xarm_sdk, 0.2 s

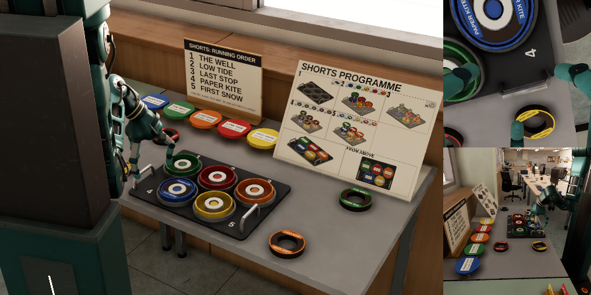R 349 8 79, -1 -1 -100, -40 91 -1, 99, tips 0 -58 152, 50 29 152, -50 29 152. Base. Camera -874 -559 954, 81 24 -53, 26 -96 -2
arm.set_servo_cartesian([348.7, 8.0, 78.6, -179.7, -0.5, -156.1])
arm.set_gripper_position(571)
arm.move_thumb(0.0, -58.2, 152.5)
arm.move_index(49.9, 28.8, 152.4)
arm.move_middle(-50.3, 29.0, 152.4)
base.move(0.0, 0.0, 0.0)

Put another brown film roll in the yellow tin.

arm.set_servo_cartesian([365.9, 58.5, 76.5, -180.0, -0.1, -142.6])
arm.set_gripper_position(576)
arm.move_thumb(0.0, -58.7, 152.4)
arm.move_index(50.1, 28.7, 152.3)
arm.move_middle(-50.9, 28.7, 152.4)
